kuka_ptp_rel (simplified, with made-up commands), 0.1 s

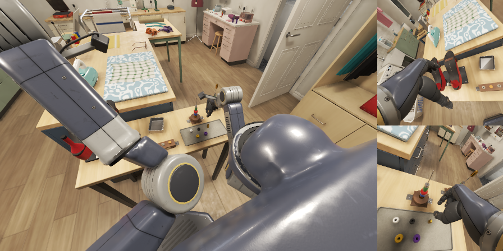R joints 72 28 -35 108 22 -91 14, 429 -461 93, 11 14 -98, 79 -61 0, 9, tips 15 30 124, 15 64 126, 7 44 74, -10 41 66, -21 40 59. L joints -69 90 48 86 -78 -96 -12, 494 -13 344, 0 0 -100, -100 0 0, 96, tips 15 12 123, 21 -106 124, 4 -106 125, -13 -107 122, -28 -104 102. Torso joints 541. Camera 93 -52 598, 50 -41 -76, -63 -77 0

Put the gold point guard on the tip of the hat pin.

R: PTP_REL {A1 1.60, A2 -2.49, A3 -0.13, A4 0.73, A5 -0.40, A6 0.97, A7 -2.05}
R: GRIP(8.7)
L: PTP_REL {A1 0.00, A2 -0.01, A3 0.00, A4 -0.07, A5 0.00, A6 0.01, A7 0.07}
